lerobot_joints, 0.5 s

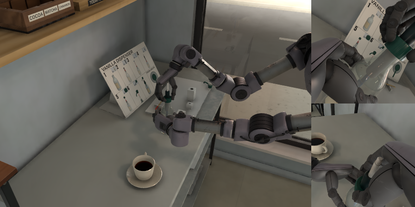R joints 47 0 85 26 -100 5, 648 -178 986, -16 33 -93, 96 25 -7, 26, tips 15 26 124, 22 64 125, 5 71 125, -12 63 122, -32 65 109. L joints 51 -20 34 65 -52 -4, 649 -186 895, -27 -93 -26, -96 28 0, 56, tips 15 -11 124, 24 -82 125, 5 -84 125, -14 -84 122, -35 -78 109. Torso joints 400. Base. Camera 694 895 1694, 1 -82 -57, -100 -1 0
{"right_j1.pos": 46.7, "right_j2.pos": 0.5, "right_j3.pos": 84.6, "right_j4.pos": 25.7, "right_j5.pos": -100.2, "right_j6.pos": 4.7, "right_grip.pos": 27, "right_thumb_x.pos": 15.0, "right_thumb_y.pos": 26.5, "right_thumb_z.pos": 123.9, "right_index_x.pos": 22.0, "right_index_y.pos": 63.7, "right_index_z.pos": 124.7, "right_middle_x.pos": 5.0, "right_middle_y.pos": 70.8, "right_middle_z.pos": 124.7, "right_ring_x.pos": -12.2, "right_ring_y.pos": 63.4, "right_ring_z.pos": 121.5, "right_little_x.pos": -31.8, "right_little_y.pos": 64.8, "right_little_z.pos": 109.3, "left_j1.pos": 50.9, "left_j2.pos": -19.8, "left_j3.pos": 33.7, "left_j4.pos": 65.1, "left_j5.pos": -52.1, "left_j6.pos": -4.3, "left_grip.pos": 59, "left_thumb_x.pos": 15.1, "left_thumb_y.pos": -11.2, "left_thumb_z.pos": 124.5, "left_index_x.pos": 23.7, "left_index_y.pos": -81.8, "left_index_z.pos": 125.2, "left_middle_x.pos": 5.0, "left_middle_y.pos": -83.5, "left_middle_z.pos": 125.1, "left_ring_x.pos": -14.1, "left_ring_y.pos": -84.0, "left_ring_z.pos": 121.8, "left_little_x.pos": -34.5, "left_little_y.pos": -77.9, "left_little_z.pos": 109.2, "t1.pos": 399.8, "forward.pos": 0.0, "left.pos": 0.0, "turn_left.pos": 0.0}

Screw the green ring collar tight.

{"right_j1.pos": 43.6, "right_j2.pos": -3.2, "right_j3.pos": 89.4, "right_j4.pos": 13.9, "right_j5.pos": -97.6, "right_j6.pos": 15.6, "right_grip.pos": 11, "right_thumb_x.pos": 20.0, "right_thumb_y.pos": 62.5, "right_thumb_z.pos": 108.8, "right_index_x.pos": 20.5, "right_index_y.pos": 45.8, "right_index_z.pos": 117.8, "right_middle_x.pos": 5.0, "right_middle_y.pos": 59.6, "right_middle_z.pos": 121.0, "right_ring_x.pos": -11.2, "right_ring_y.pos": 56.3, "right_ring_z.pos": 119.5, "right_little_x.pos": -31.6, "right_little_y.pos": 64.9, "right_little_z.pos": 109.3, "left_j1.pos": 50.7, "left_j2.pos": -19.8, "left_j3.pos": 34.1, "left_j4.pos": 65.0, "left_j5.pos": -52.1, "left_j6.pos": -4.1, "left_grip.pos": 43, "left_thumb_x.pos": 18.1, "left_thumb_y.pos": -53.0, "left_thumb_z.pos": 113.3, "left_index_x.pos": 21.7, "left_index_y.pos": -57.4, "left_index_z.pos": 120.3, "left_middle_x.pos": 5.0, "left_middle_y.pos": -69.3, "left_middle_z.pos": 122.3, "left_ring_x.pos": -13.1, "left_ring_y.pos": -77.2, "left_ring_z.pos": 121.5, "left_little_x.pos": -35.5, "left_little_y.pos": -75.0, "left_little_z.pos": 109.2, "t1.pos": 399.9, "forward.pos": 0.1, "left.pos": 0.2, "turn_left.pos": 0.0}
